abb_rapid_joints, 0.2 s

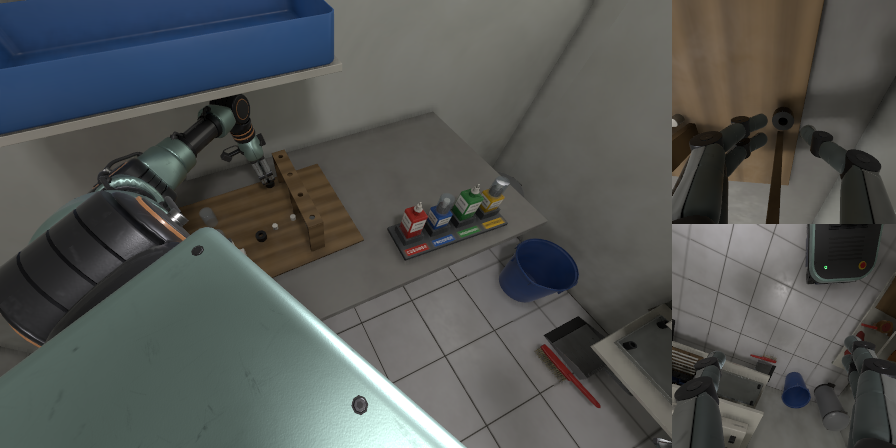R joints -6 77 124 76 -92 -57, 375 -403 184, 0 0 -100, 0 100 0, 126, tips 0 -75 146, 12 74 147, -12 74 147. L joints 10 58 67 63 -81 -133, 449 619 60, 13 -7 -99, 39 92 -2, 36, tips 0 27 145, 12 -26 147, -12 -26 146. Torso joints 741. Base. Head 40 55. Camera 108 47 691, 44 37 -82, 64 -77 0
T_ROB_R: MoveAbsJ [-6.0,76.8,123.6,75.7,-92.2,-57.3], vmax, fine, tool0;
T_ROB_R: g_MoveTo 126.1;
T_ROB_R: Set_thumb [0.0,-74.9,145.6];
T_ROB_R: Set_index [11.5,73.7,146.7];
T_ROB_R: Set_middle [-11.5,73.7,146.7];
T_ROB_L: MoveAbsJ [9.8,57.6,66.8,62.9,-81.4,-132.8], vmax, fine, tool0;
T_ROB_L: g_MoveTo 35.9;
T_ROB_L: Set_thumb [0.0,27.0,145.4];
T_ROB_L: Set_index [11.5,-26.0,146.7];
T_ROB_L: Set_middle [-11.5,-26.1,146.3];
Set_torso [740.9];
Set_base [0.0,0.0,0.0];
Set_head [39.9,55.1];

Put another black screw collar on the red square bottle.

T_ROB_R: MoveAbsJ [-6.0,76.9,123.7,75.8,-92.2,-57.3], vmax, fine, tool0;
T_ROB_R: Set_index [11.5,73.6,146.8];
T_ROB_R: Set_middle [-11.5,73.6,146.8];
T_ROB_L: MoveAbsJ [9.9,57.2,65.8,63.7,-81.0,-132.6], vmax, fine, tool0;
T_ROB_L: Set_thumb [0.0,27.6,145.4];
T_ROB_L: Set_index [11.5,-25.7,146.7];
Set_base [-0.2,0.1,0.0];
Set_head [39.8,55.1];
